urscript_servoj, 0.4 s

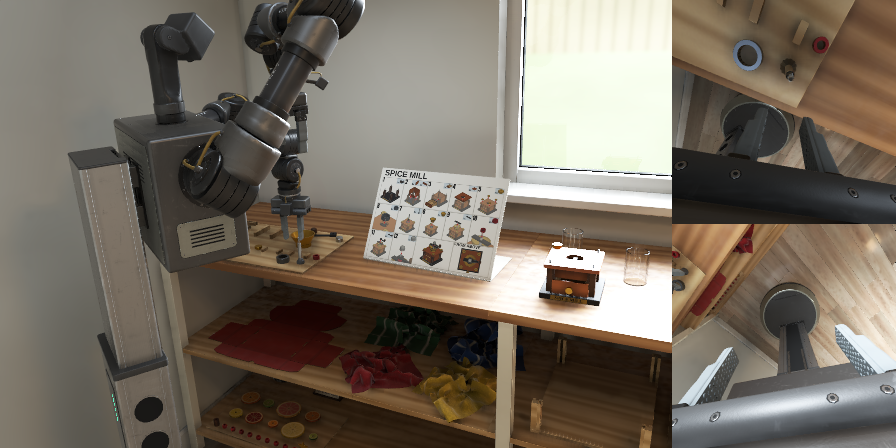R joints 142 7 -89 118 -66 48 -148, 317 -18 468, 0 0 -100, 0 -100 0, 110. L joints 96 45 -114 120 -71 -6 26, 438 300 118, 0 0 -100, 69 -73 0, 37. Torso joints 822. Base. Camera -266 -1333 755, 44 84 -33, 87 -48 -6
servoj([2.4842, 0.1287, -1.5579, 2.0570, -1.1525, 0.8410, -2.5880]) # right
rq_move(0) # right
servoj([1.6681, 0.7797, -1.9812, 2.0859, -1.2339, -0.1037, 0.4578]) # left
rq_move(168) # left
set_torso([0.822])
set_base([0.000, 0.000, 0.0000])

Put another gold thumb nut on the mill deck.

servoj([2.4840, 0.1273, -1.5582, 2.0566, -1.1526, 0.8407, -2.5876]) # right
servoj([1.7067, 1.0379, -2.0312, 1.9718, -1.2259, -0.0663, 0.7306]) # left
set_base([0.000, 0.000, -0.0003])
